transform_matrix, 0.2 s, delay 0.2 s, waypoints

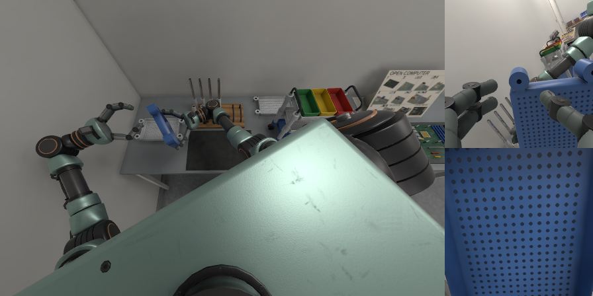R 530 -1 295, 1 100 0, 92 -1 40, 126, tips 0 -87 137, 12 87 137, -12 87 137. L 533 73 444, 0 -100 0, -83 0 -56, 50, tips 0 34 145, 12 -33 146, -12 -33 146. Base. Head -31 65. Camera 107 -31 866, 36 -22 -91, -51 -86 0
right matrix: -0.396 0.918 0.006 0.530 0.000 -0.006 1.000 -0.001 0.918 0.396 0.002 0.295; gripper: 0.126; thumb: 0.000 -0.087 0.137; index: 0.012 0.087 0.137; middle: -0.012 0.087 0.137
left matrix: -0.556 -0.831 0.000 0.533 -0.001 0.001 -1.000 0.073 0.831 -0.556 -0.001 0.444; gripper: 0.050; thumb: 0.000 0.034 0.145; index: 0.012 -0.033 0.146; middle: -0.012 -0.033 0.146
base: 0.000 0.000 0.000
head: -0.537 1.135

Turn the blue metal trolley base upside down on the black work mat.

right matrix: -0.396 0.918 0.006 0.530 0.001 -0.006 1.000 -0.001 0.918 0.396 0.001 0.296; thumb: 0.000 -0.051 0.148; index: 0.012 0.059 0.147; middle: -0.012 0.059 0.147
left matrix: -0.552 -0.834 0.005 0.533 -0.013 0.003 -1.000 0.046 0.834 -0.552 -0.013 0.444; gripper: 0.038; thumb: 0.000 0.030 0.145; index: 0.012 -0.030 0.146; middle: -0.012 -0.030 0.146
base: 0.000 -0.001 0.000
